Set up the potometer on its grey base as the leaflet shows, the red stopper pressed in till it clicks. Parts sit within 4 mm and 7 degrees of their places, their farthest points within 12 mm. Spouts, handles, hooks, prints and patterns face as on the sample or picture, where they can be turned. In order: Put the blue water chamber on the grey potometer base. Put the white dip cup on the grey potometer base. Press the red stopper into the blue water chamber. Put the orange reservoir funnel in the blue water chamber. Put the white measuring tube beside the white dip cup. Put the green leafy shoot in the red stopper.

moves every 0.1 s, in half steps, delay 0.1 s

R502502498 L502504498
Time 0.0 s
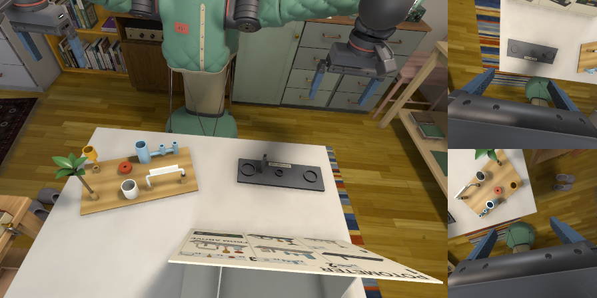C551 R402592390500600500401500515110e317557477 L575594365500600500401500515110e647564465

L500504498
L495504495500502500500
L485504492500506498500
L475506488501512496500
L464508487499516496500
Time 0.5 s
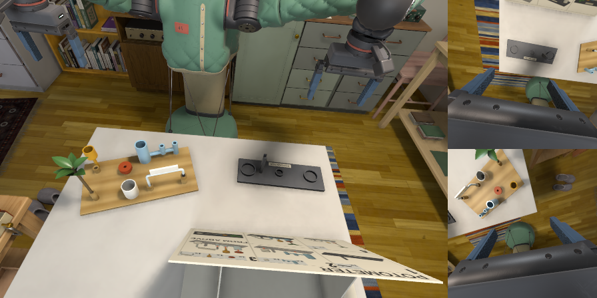C551 R402592390500600500401500515110e317557477 L573594364501600500401501517110e646563464

L454510483499520496500e467488461
L442512479499524494500e461488452
L430516478501528492500e451484444
L418518478501532492500e444484439
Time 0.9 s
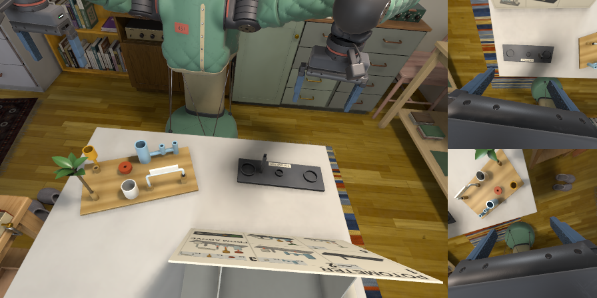C551 R402592390500600500401500515110e317557477 L563595361505600499405505531110e640561457

L408524479501536494500e441490435
L398530481501540494500e435496430
L387536484501544494500e426498425
L380542489503546494500e420506422
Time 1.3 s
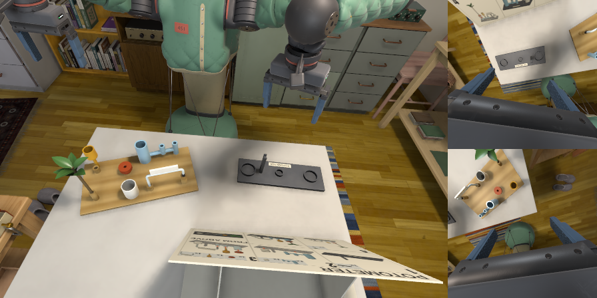C551 R402592390500600500401500515110e317557477 L543599357510599498417510555110e629560444

L378544492503546494500e418512423
L371548497503548496500e414520423
L368552505504550499500e410526424
L365556513506550501500e406530426
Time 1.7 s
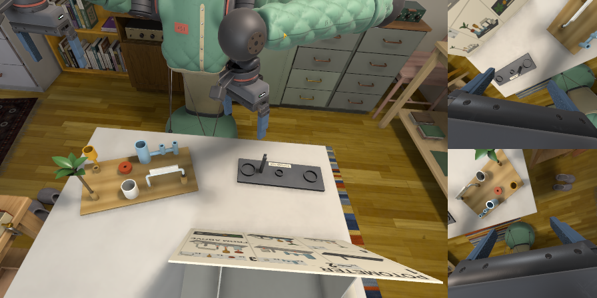C551 R402592390500600500401500515110e317557477 L516609355514599496442512581110e614564428

L366556519506548501500e405538430
L369554525506548503500e405548432
L378552531505546505500e410548440
L381552537505546505500e409548446
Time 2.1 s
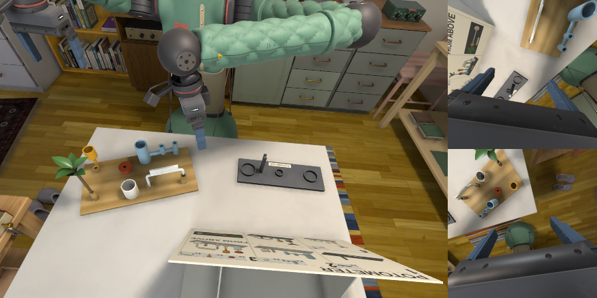C551 R402592390500600500401500515110e317557477 L486620359512599495475507597110e596573414

L389548540505542507500e412548453
L399542542505538507500e415552457
L409534539505534507500e422546464
L422532539505530507500e426546469
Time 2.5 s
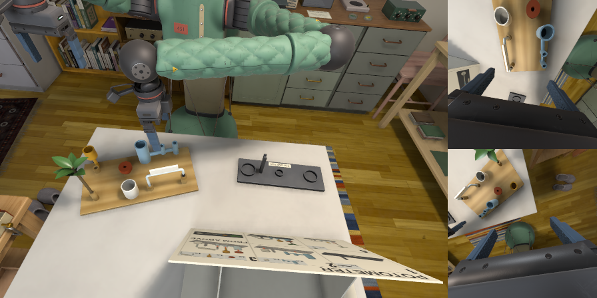C551 R402592390500600500401500515110e317556477 L461631367507600497507503600110e580584405

L434526537503526507500e435538476
L447522531503520507500e444532482
L458516524503516507500e450526485
L471510518501512504500e457518488
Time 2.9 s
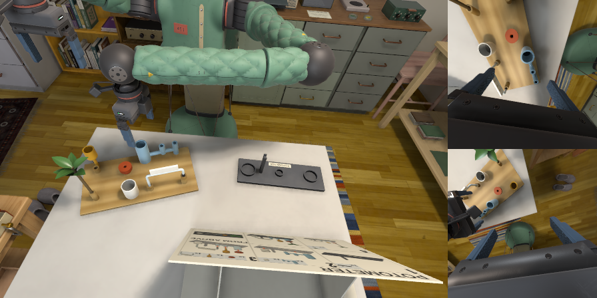C551 R402592390500600500401500515110e318557477 L446637374502600499526500597110e570593400

L484506514502506502500e465510491
Le473506494
hold
hold
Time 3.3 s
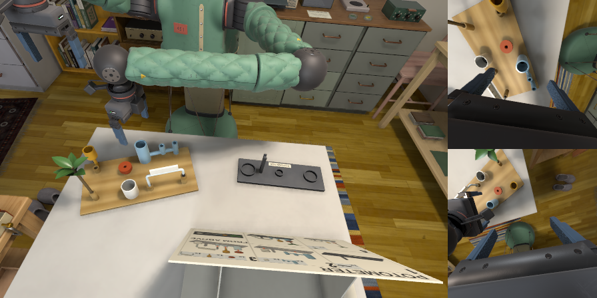C551 R402592390500600500401500515110e318556477 L441638377500600500532500595110e567596399

hold
hold
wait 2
L504502503
hold
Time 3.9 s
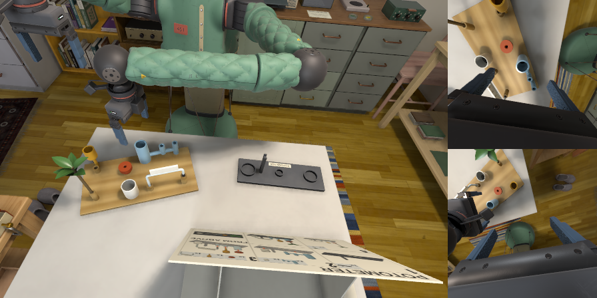C551 R402592390500600500401500515110e318557477 L441638377500600500531500595110e567596399

hold
hold
R493494509 L504508501500506500500
R479490517 L504520501500510500500
R459480532 L502538502498516500500
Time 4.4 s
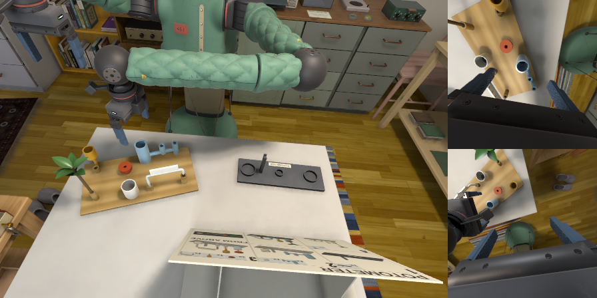C551 R401592390500600500401500515110e317557478 L442639377500600500533500594110e567596399

R439472546e448516567 L502548502498520500460
R430468552e444518577 L502544502500518500460
R432468553e449522575 L502532500500514502460
R445476543e459524563 L502520500500508502460
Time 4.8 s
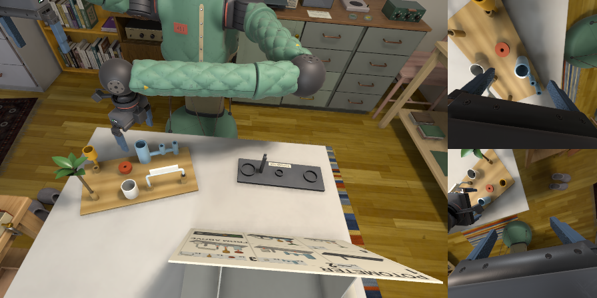C551 R388586399500600500401500515110e309558489 L441648377500600500545500589108e568601399

R463482531 L504510501500504500500
R481488517
R493494509
hold
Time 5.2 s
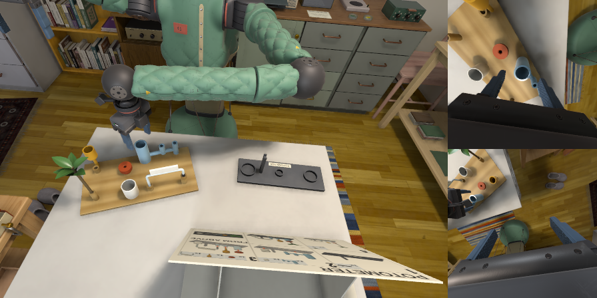C551 R379582406500600500401500515110e304560497 L442651377500600500549500587068e568603399

hold
L500500502
hold
hold
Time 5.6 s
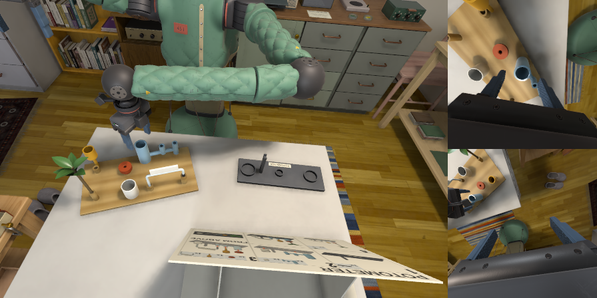C551 R379582406500600500401500515110e304560497 L442651377500600500549500587068e568603398

hold
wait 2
R504498503
R506498503
hold
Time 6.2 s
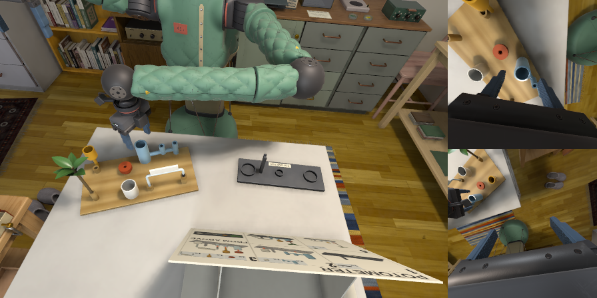C551 R379582406500600500401500515110e304560497 L441651377500600500549500587068e568603398

hold
hold
L502514502
R504500503 L502528500
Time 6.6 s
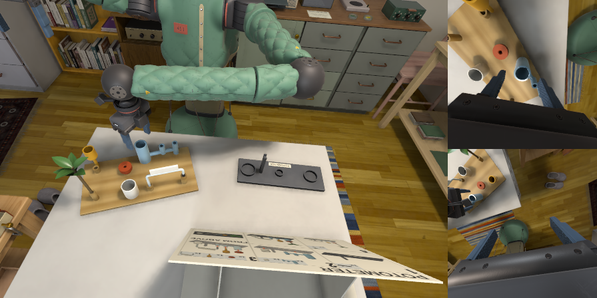C551 R379582406500600500401500515110e304560497 L441651377500600500549500587068e568603398

L502546500500498502500
L502554500
L502548502500500500500
L502532502
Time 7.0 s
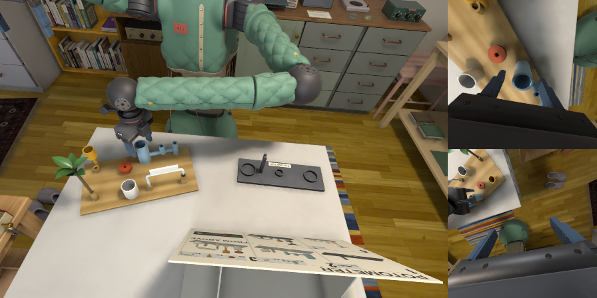C551 R379582406500600500401500515110e304560497 L441661377500600500548500588068e568608398

L502518502
L502506502
hold
L502500500500500500468
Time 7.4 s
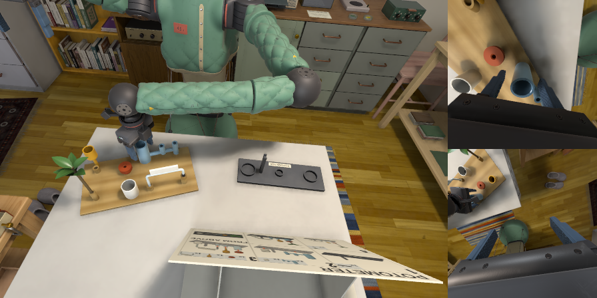C551 R379582406500600500401500515110e304560497 L441664377500600500548500588068e568611398

L502500500
hold
hold
L502498502
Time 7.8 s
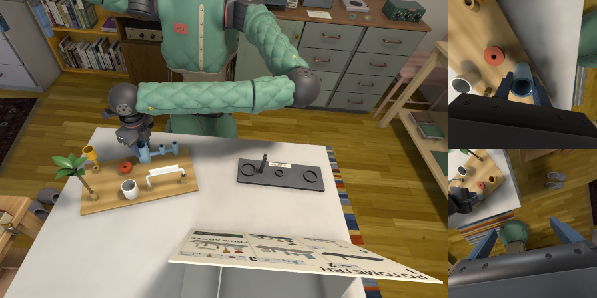C551 R379582406500600500401500515110e304560497 L441664377500600500548500588039e568611398

L502486502
L508470501500496500497e486476498
Re488512514 L529458498500486500500
L551454497500474500500
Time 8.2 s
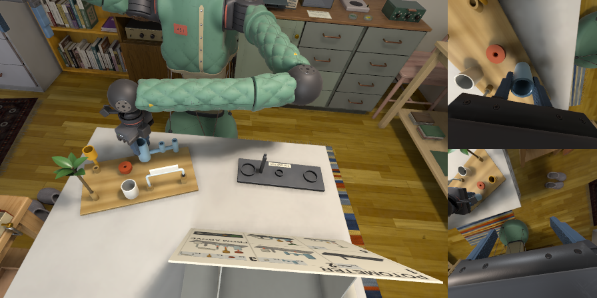C551 R379582406500600500401500515110e304561497 L442660377500600500546500589039e568608398

L567452496500466500500
L574462495500462500500
L574456493500460500500
L572460492502462500500
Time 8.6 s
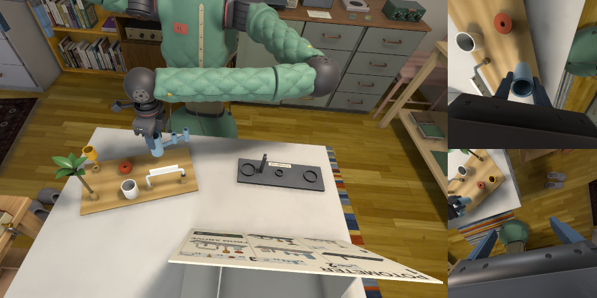C551 R380582406500600500401500515110e304560497 L456650375500600499521501598039e580603402

L570462494500462500500
L570460492500460498500
L572460492500460498500
L574464493502462500500e541476522
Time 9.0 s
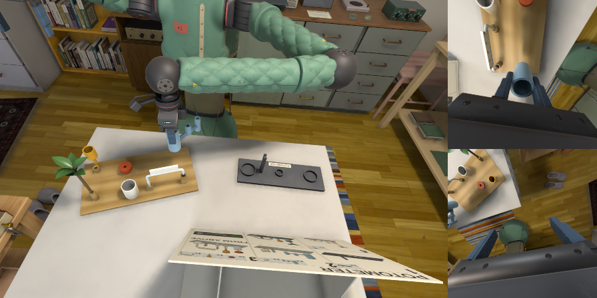C551 R379582406500600500401500515110e304560497 L471641374500600500492500600039e593600407

L576470493500462500500e545478525
L578472495500462500500e541482524
L578480495500462500500e539490524
L580488491500460500500e541492526
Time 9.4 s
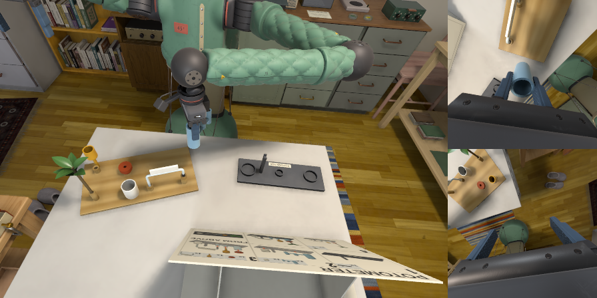C551 R379582406500600500401500515110e304560497 L487635372500600499464500593039e606596414

L582496492502462500500e546494531
L582498492502462500500
L584500492500460498500
L582500492500462498500
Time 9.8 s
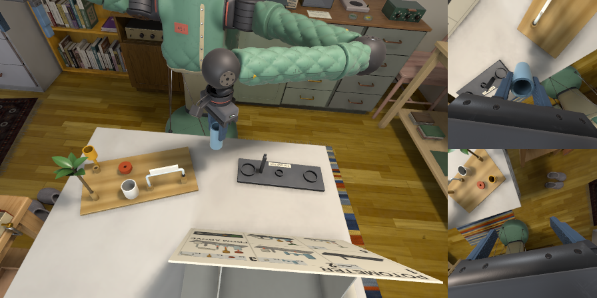C551 R379582407500600500401500515110e304561497 L505634370500600500438500578039e619597422

L582502492500462500500
L584502490500462500500e541496536
L584500492500462500500e537492536
L582500492500462500500
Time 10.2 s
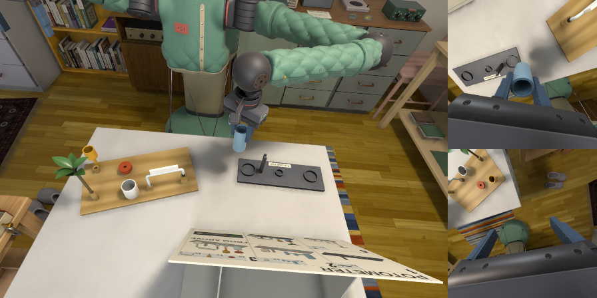C551 R379582407500600500401500515110e304561497 L523634369500600499418500557039e630598432

L580502491502462500500
L582502490502462500500
L584502490500460500500
L582502492500462500500e531498537
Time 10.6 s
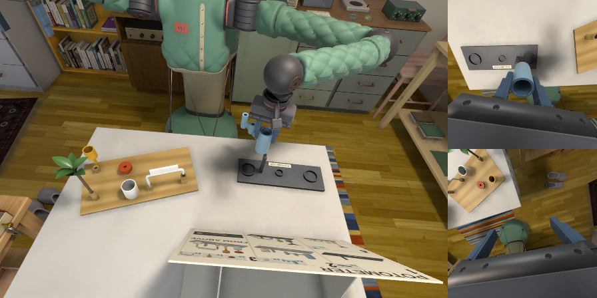C551 R379582407500600500401500515110e304561498 L541634367500600500405500531039e640599441

L582502492500462500500e529496537
L582502492500462498500e527502534
L580508491502462498500e522504529
L576516491502462500500e520502529
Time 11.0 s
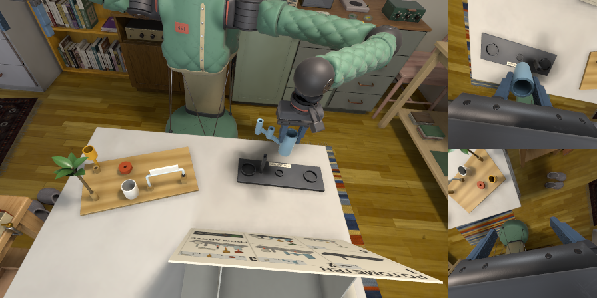C551 R379582407500600500401500515110e303560498 L558634366501600500400501502039e647600451

L570528490500460500500
L566536491500460500500
L560548493500462500500
L556558492500462500500
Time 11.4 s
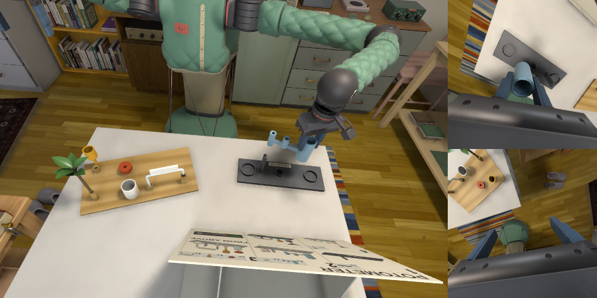C551 R379582407500600500401500515110e304561498 L573640364501600500404501472039e653603459

L550564493500462500500
L548562493500464500500
L537550493500472500500
L529538496500478500500
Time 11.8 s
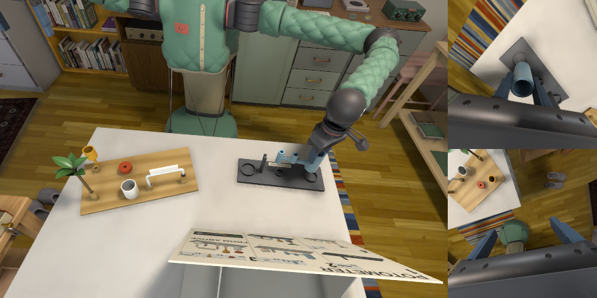C551 R379582407500600500401500515110e304561498 L584652363501600500415501447039e656607464

L517526496500486502500
L508514497
hold
L502504498500500500500
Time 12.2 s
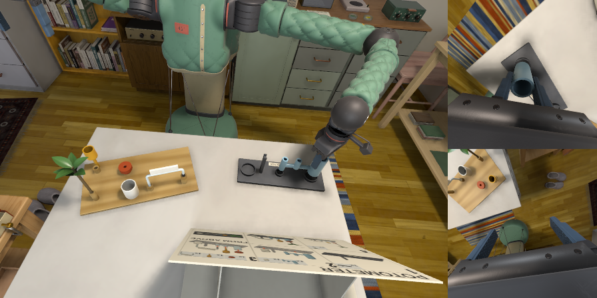C551 R379582407500600500401500515110e304561498 L587657363500600500420500440039e658608466

hold
L500502498
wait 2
L501504496
Le495492491
L501504496
hold
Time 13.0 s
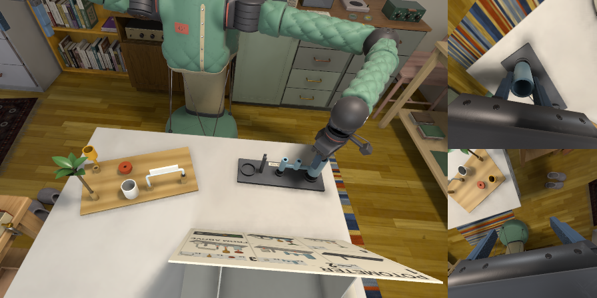C551 R379582407500600500401500515110e303561498 L587657362500600500420500440039e657608466

L500506498
hold
L500506498
L500514498
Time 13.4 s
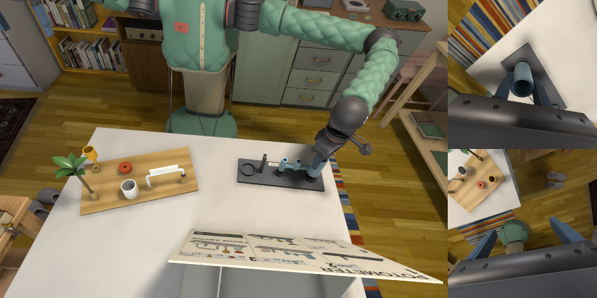C551 R379582407500600500401500515110e303560498 L586657362500600500420500440039e657608466

L500522500502500502500
L500524498
L502522498
L502522498
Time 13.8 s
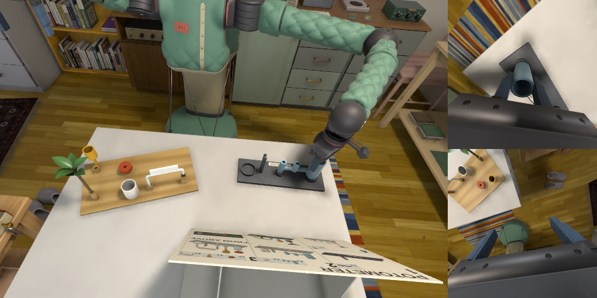C551 R379582407500600500401500515110e303560498 L586661362500600501420500440039e657609466

L502520498
L500516498
L500510498
hold
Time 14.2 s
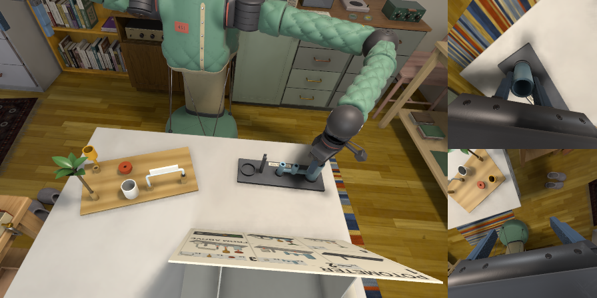C551 R379582407500600500401500515110e303560498 L586664362500600500420500440039e657610466

hold
L502508498500500500519
hold
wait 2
L500502498
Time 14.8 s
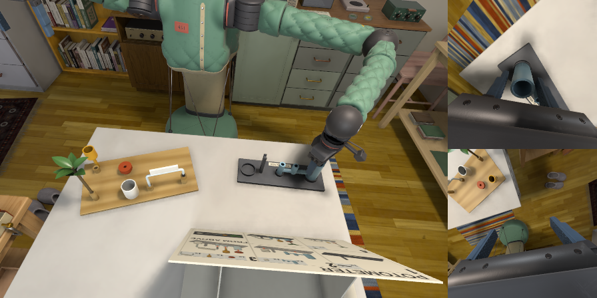C551 R379582407500600500401500515110e303560498 L586664362500600500420500440058e657610466

hold
L500496498
L502484498
L498464498500502500500
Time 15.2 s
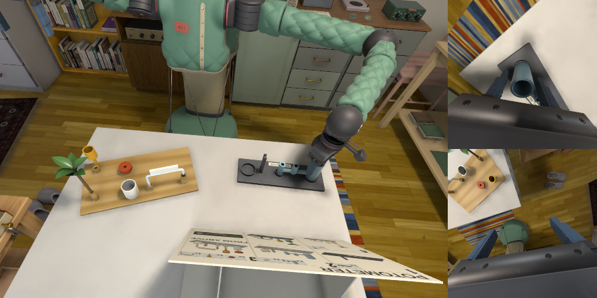C551 R379582407500600500401500515110e303560498 L586663362500600500420500440058e657610466

Re495508509 L490440497500504500500e492478487
L467436493502512500500e484472473
L431452488500526500500
R501502496 L403474484500534500500
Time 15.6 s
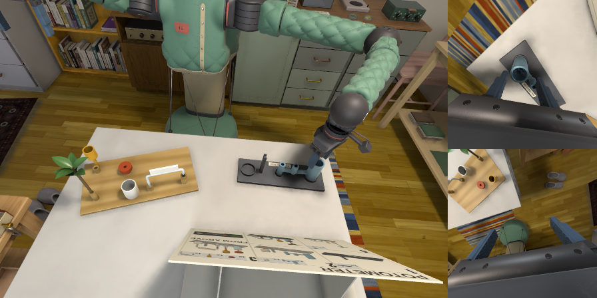C551 R379582407500600500401500515110e304561498 L583652362500600500417500444058e656606464

L391486482500538500500
L389492484500540500512
L391498484500538500500
L393502484502538500500e440482427
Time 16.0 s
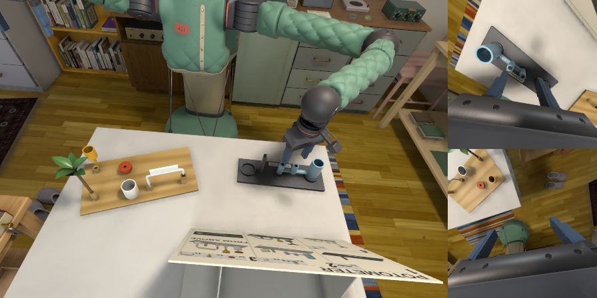C551 R379582407500600500401500515110e304561498 L560647359500600500405500469058e647604450

L393502484502538500500
L391502484500538502500
L393506484500538502500
L389502484500538502500e423492430
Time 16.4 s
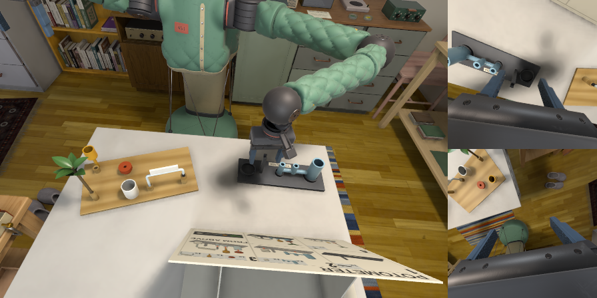C551 R379582407500600500401500515110e304560498 L537647356501600501400501497070e634602435

L391502486500538500500e417486431
L393502486498538500500e414486435
L389502486500538500500
L393500484500538502500
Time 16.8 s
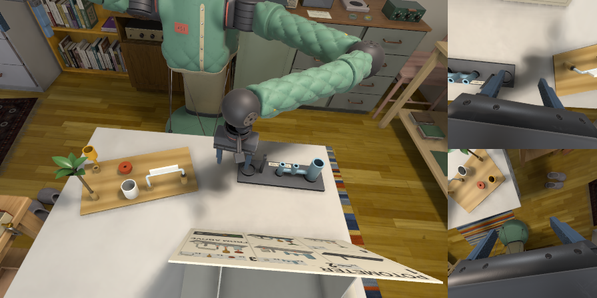C551 R379582407500600500401500515110e304560498 L512647353501600500403501526070e618601422

L393502486500538502500
L391502486500538500500e397492445
L389502486498538500500e392486448
L393502486498536502500e395492454
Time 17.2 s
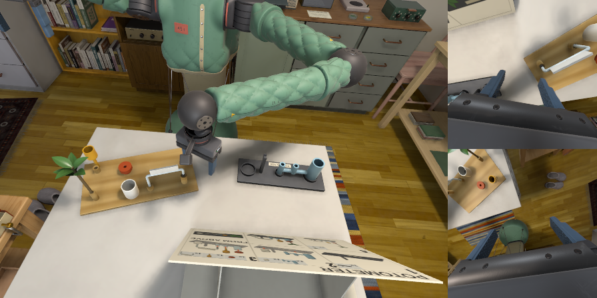C551 R379582406500600500401500515110e304560498 L488647349501600501415500552070e599601410

L391504486500538502500e391496458
L397508487500538500500
L400516490498538500500
L400528490498538502500
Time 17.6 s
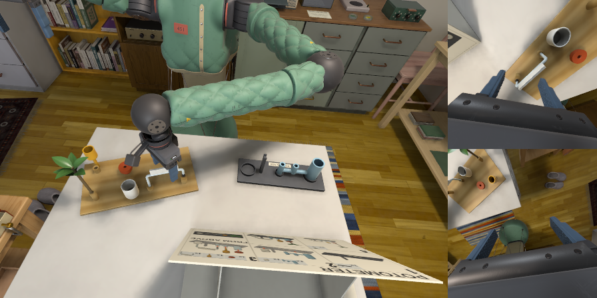C551 R379582406500600500401500515110e304560497 L464648346501600501433500574070e579600402

L409538489498538502500e396514477
L420540492500534502500e404512482
L438538495500526502500
L460528496498516500500
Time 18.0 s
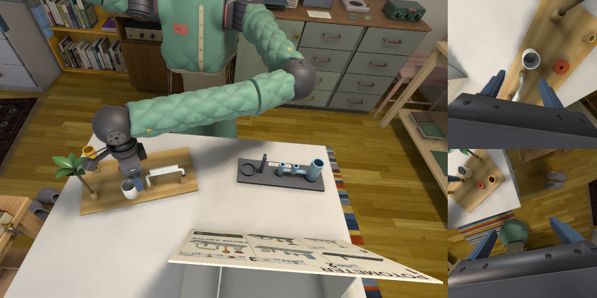C551 R379582406500600500401500515110e304560497 L443656343500600500456500590070e560604397

L482514499498510500500
L494504501
hold
hold
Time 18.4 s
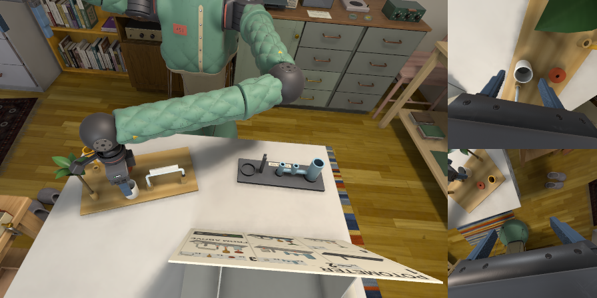C551 R379582406500600500401500515110e304560497 L437660343501600500464500593070e554606396

L502500500
hold
hold
hold
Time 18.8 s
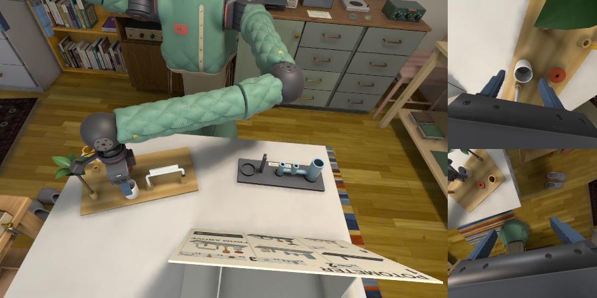C551 R379582407500600500401500515110e304560497 L437660343501600500464501593070e554606396

L502500502
L503498505
hold
hold
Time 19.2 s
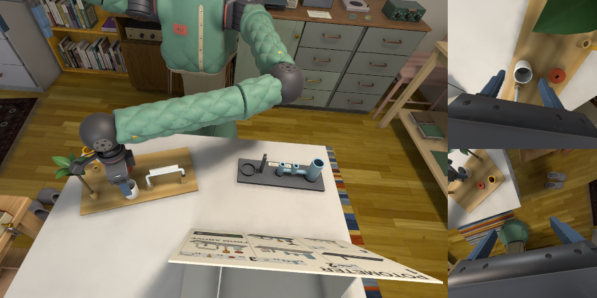C551 R379582406500600500401500515110e304560497 L437660343501600500464500593070e554606396

hold
L502510502500500502500
L502524502
L502540502
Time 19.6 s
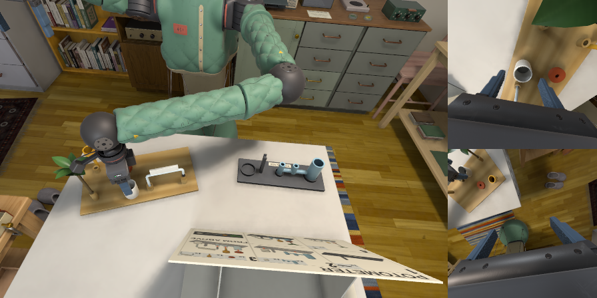C551 R379582406500600500401500515110e304560497 L437660343500600500464500593070e555606396

L502550502502498500500
L502544502
L502530500
L502514500
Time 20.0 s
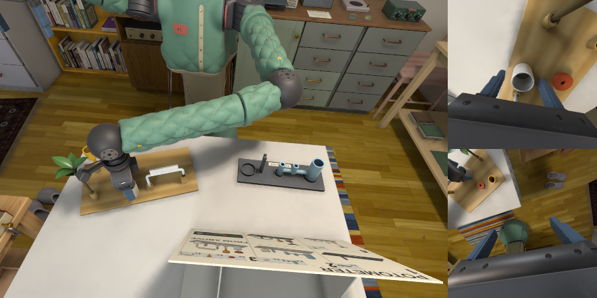C551 R379582406500600500401500515110e304560497 L438669343500600501463499593070e555612396

hold
hold
L504498503500500502471
L502500502
